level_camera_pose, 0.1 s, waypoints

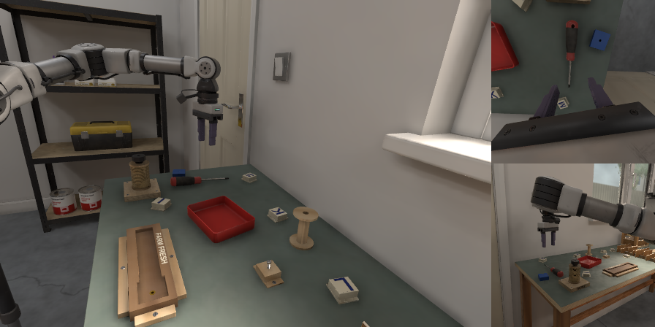R -119 218 828, -2 100 -1, -64 -1 76, 56. Base. Camera 1170, 2 34 94, 100 -5 0
R470554457498600499436499576056 B500500500

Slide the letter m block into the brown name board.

R485562459499600499430500572056 B501500500
